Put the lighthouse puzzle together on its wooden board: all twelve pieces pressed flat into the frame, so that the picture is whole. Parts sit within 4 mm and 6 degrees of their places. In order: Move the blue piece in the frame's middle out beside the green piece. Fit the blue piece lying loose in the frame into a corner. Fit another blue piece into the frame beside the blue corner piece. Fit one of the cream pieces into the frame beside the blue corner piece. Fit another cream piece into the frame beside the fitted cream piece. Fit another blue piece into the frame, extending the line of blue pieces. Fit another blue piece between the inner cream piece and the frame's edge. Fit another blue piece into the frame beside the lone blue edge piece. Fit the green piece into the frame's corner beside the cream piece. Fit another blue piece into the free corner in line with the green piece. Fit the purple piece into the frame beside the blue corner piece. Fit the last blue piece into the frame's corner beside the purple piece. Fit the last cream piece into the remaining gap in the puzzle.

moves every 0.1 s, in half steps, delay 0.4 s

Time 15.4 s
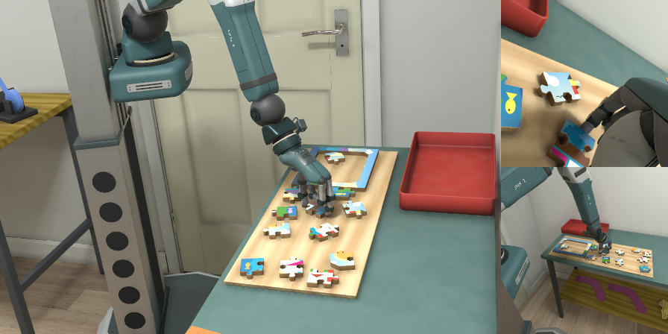C524 R520666557502600500562499422035t514510624i515577626m506544570e473534607

R502486504498498499500t500495500i500508500m500500502
R502480511496496499500t501499500i500506500m500500503
R506474533489488498500t501502500m500500504
R514474561482478498500
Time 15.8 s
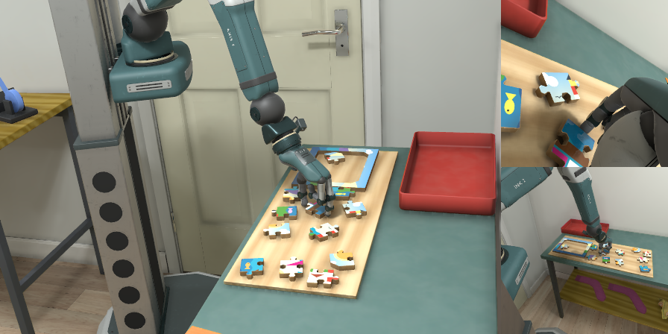C524 R520665557502600500562499422038t514508624i515579626m506544570e472534607

R523478588475468498500
R526482607472460498500
R530486617471456500500
R530490620473454501500
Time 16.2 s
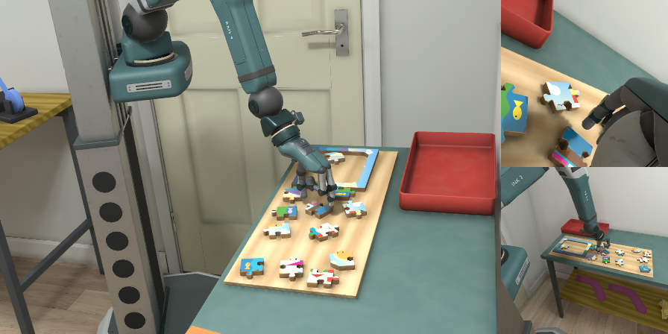C524 R521661562504600495567494426043t515506624i515586626m506544573e472531610

R532498621477454506500
R533504619480454511500
R534508620484452516500
R534514617487452520500
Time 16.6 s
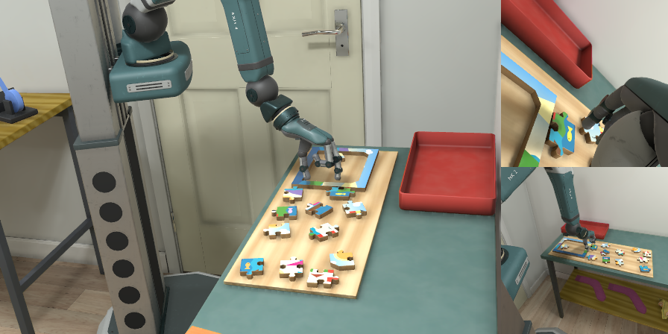C524 R526657582509597477585481450043t515507624i515586626m506544574e477526619

R533518612488454521500
R530518602491456520500
R523514581493466517500
R516510555495478511500
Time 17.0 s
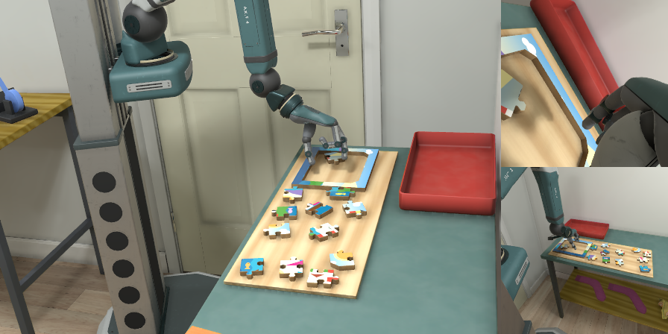C524 R532658606510594467597484484042t515507624i515586626m506544574e484525630

R510506528498488506500
R504502512
hold
hold
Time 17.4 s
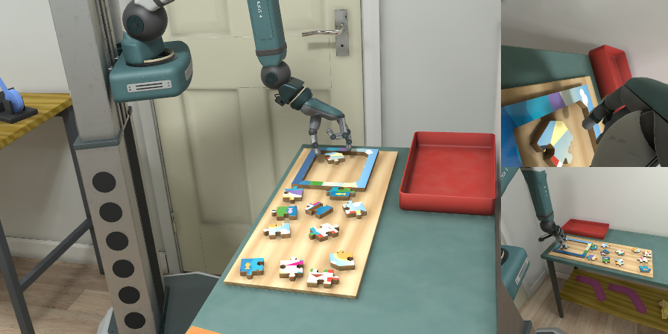C524 R537661623507592462599497512042t515507624i515586626m506544574e489525641

R500508500t500505500i500497500
R500518500
R500524500
R500520500t500504500i500496500
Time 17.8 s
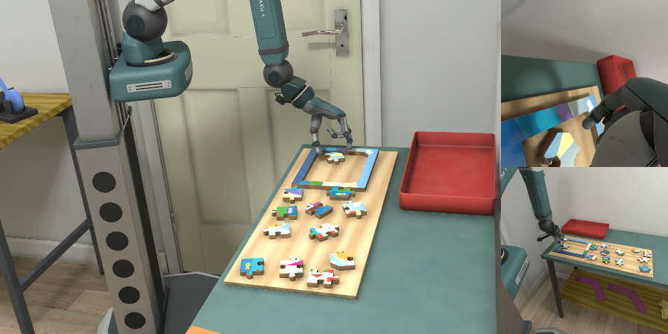C524 R538661626507592462599499515042t515507624i515586626m506544574e490525643

R500512500
Rt500503500i500496500
Rt500503500i500495500
Rt500503500i500494500
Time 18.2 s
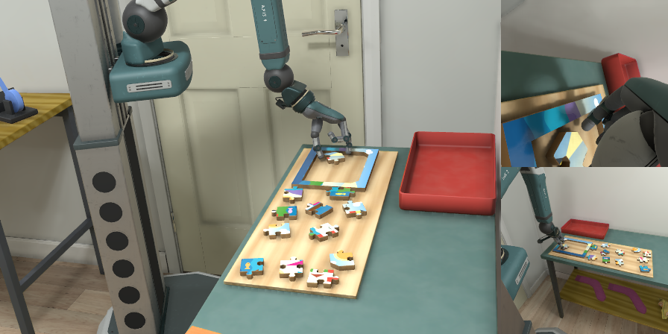C524 R538665626507592462599499515037t515512624i515583626m506544574e491528642

Rt500504500i500494500
Ri500493500
R500494500t500504500i500493500
R500488500t500504500i500498500
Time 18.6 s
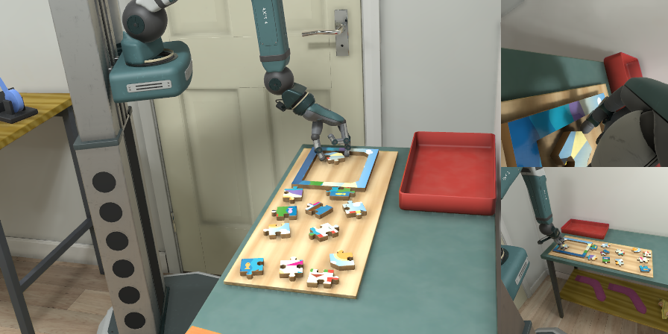C524 R538666626507592462599499515031t515515624i515578626m506544574e492529642

R498480496t501503500i501496499
R494476484498504499500m500500498
R484474455500512500500t501504499i501493499m500500497
R472478428500520500500t500505499i500494499
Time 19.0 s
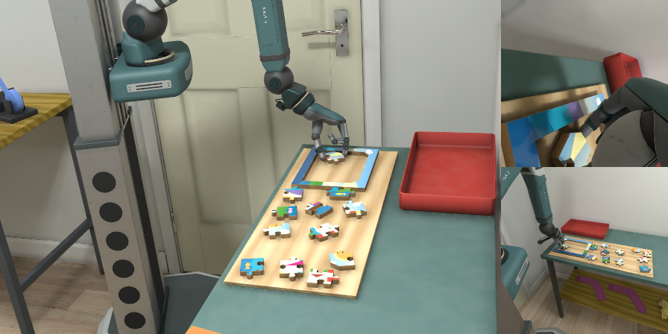C524 R538665626507592462599499515026t515517625i515572626m506544574e492529642

R463482402500526500500
R458486387500528500500m500500498
R454488379500530500500
R453490376500530500500
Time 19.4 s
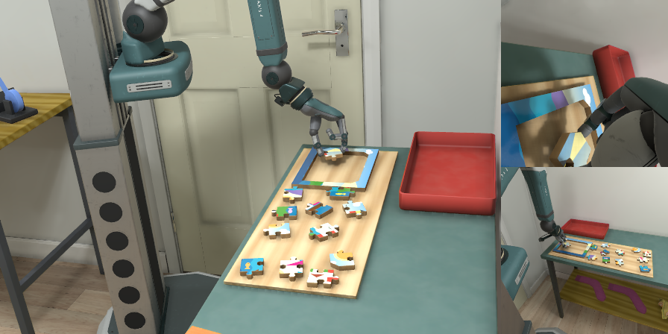C524 R535660620505592462600499510025t515517625i515571626m506544572e489525641

R453492376499530502500
R452494375499528502500
R452498375497528501500
R452500375498526499500
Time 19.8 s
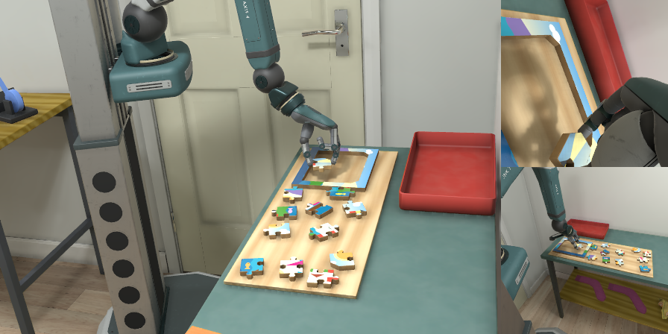C524 R527658598498593462599498490025t515517624i515571626m506544570e482523630

R451502377500526500500
R451504377500524500500
R451506377499524502500
R452508378499522502500
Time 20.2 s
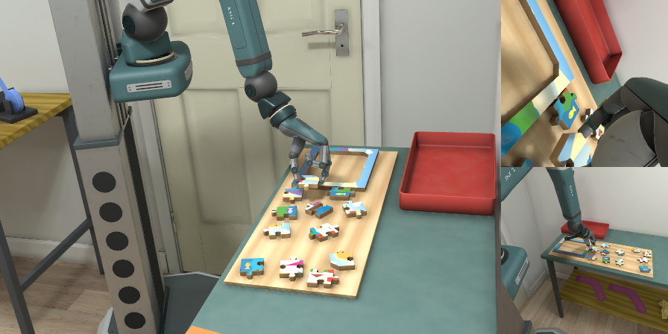C524 R517657573490592463595498470025t515517624i515571626m506544569e474524619

R452508378498520499500
R453510384498520499500
R460516403498516499500
R468520425500512500500
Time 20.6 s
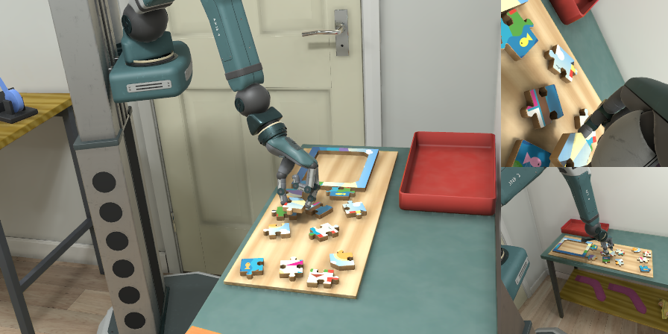C524 R508658549484593466589499454025t515517624i515571626m506544569e467528608

R482526456
R491526482
R498522496
R500514500498502499500
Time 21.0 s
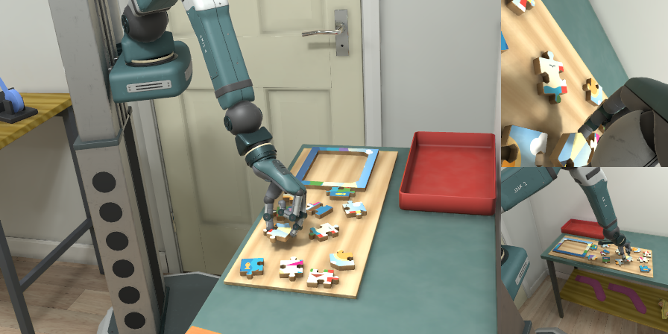C524 R499661527480593468582499443025t515517624i515571626m506544569e462535599

R498506499504510493500
R499502497513520487500
R497500493523538477500
R496500492530554467500
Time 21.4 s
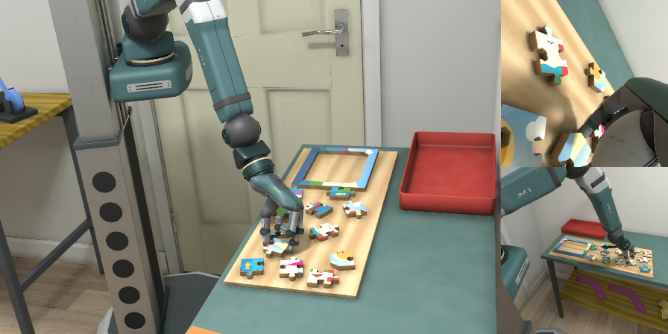C524 R498666523479593469581499442025t515517624i515571626m506544569e461541595

R495500494530564460500
R495502494526566458500
R493502496521568454500
R489502498516568451500t504505500
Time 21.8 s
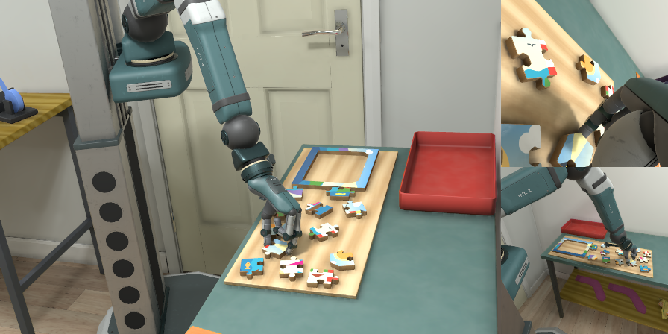C524 R497666522485597483568497427025t513517624i515571626m506544569e460542595

R488504499510566446500
R489506502502562443500
R491508503496556442500
R489510505492550441500
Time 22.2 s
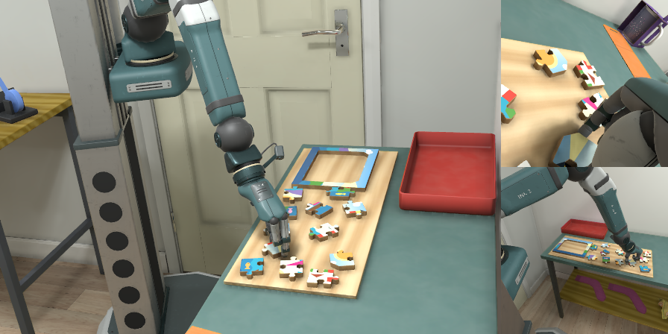C524 R497666522513599502526498404025t513518624i515571626m506544569e458542593

R492510504492536451500
R495508504492524466500
Rt499505499i500496499
R497502501497504493500
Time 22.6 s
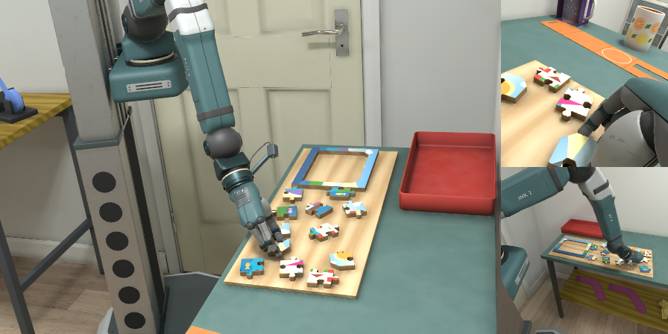C524 R497666522550586490483498401025t515517624i515571626m506544569e456543592

hold
hold
Rt499504500i500497500
R500500500t500501500i500499500
